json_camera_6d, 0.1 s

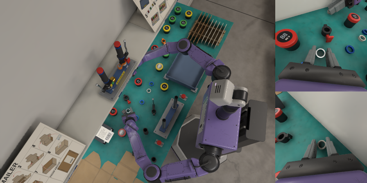R -113 -100 1688, -59 61 53, -50 -79 35, 33. L -69 136 1598, -14 -47 87, 96 -29 0, 35. Base. Camera 1556, -10 -34 -94
{"right": {"position": [-0.113, -0.100, 1.688], "rotation": [-0.629, 0.060, -0.775, -0.501, -0.793, 0.346], "gripper": 0.033}, "left": {"position": [-0.069, 0.136, 1.598], "rotation": [-0.250, -0.836, -0.488, 0.958, -0.286, -0.001], "gripper": 0.035}, "base": [0.000, 0.000, 0.000]}

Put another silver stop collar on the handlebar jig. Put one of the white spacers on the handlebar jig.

{"right": {"position": [-0.113, -0.100, 1.688], "rotation": [-0.629, 0.060, -0.775, -0.501, -0.793, 0.346], "gripper": 0.019}, "left": {"position": [-0.069, 0.136, 1.598], "rotation": [-0.251, -0.836, -0.487, 0.958, -0.286, -0.001], "gripper": 0.021}, "base": [0.000, 0.000, 0.000]}
